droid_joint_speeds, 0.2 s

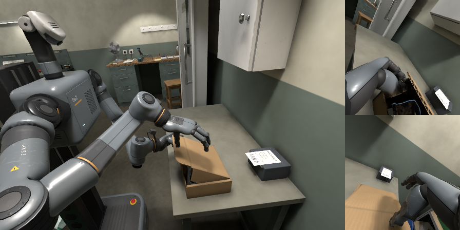R joints 37 74 -43 137 29 -83 90, 549 -205 222, 24 4 -97, 92 -32 22, 91, tips 16 -7 123, 29 101 125, 6 101 124, -17 101 121. L joints 23 1 -63 84 -52 -92 172, 549 -69 112, 91 -28 -30, -26 -96 11, 1, tips 17 -37 124, 24 -54 125, 6 -55 125, -13 -41 61. Torso joints 620. Base. Camera 469 -660 589, 4 88 -47, 99 -9 -8

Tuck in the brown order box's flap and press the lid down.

[0.50, -0.38, -0.54, -0.15, -0.07, -0.37, -0.25, 0.05, 0.000, 0.000, 0.000, 0.000, 0.000, 0.000, 0.000, 0.000, 0.000, 0.000, 0.000, 0.000, 0.00, 0.00, 0.00, 0.01, 0.00, -0.01, -0.01, 0.97, 0.000, 0.017, 0.003, 0.000, -0.016, 0.003, 0.000, -0.015, 0.003, 0.000, 0.000, 0.000, -0.003, 0.000, 0.000, 0.00]
